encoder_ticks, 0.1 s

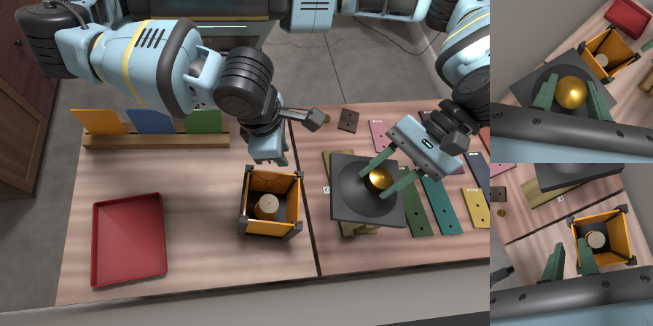R joints 147 2 -92 71 -64 71 -10, 538 131 1000, 8 41 -91, 98 -17 1, 22. L joints -23 120 69 88 129 -63 -35, 610 298 1012, 35 -56 -75, -84 -54 1, 42. Torso joints 289. Base. Camera 765 15 1474, -41 8 -91, 7 100 5
3719,2065,996,2857,1316,2860,1929,22,1783,3419,2835,3048,3511,1335,1649,42,289,0,0,2048

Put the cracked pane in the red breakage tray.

3718,2066,996,2858,1316,2859,1930,22,1783,3418,2835,3049,3511,1334,1649,32,289,0,0,2048
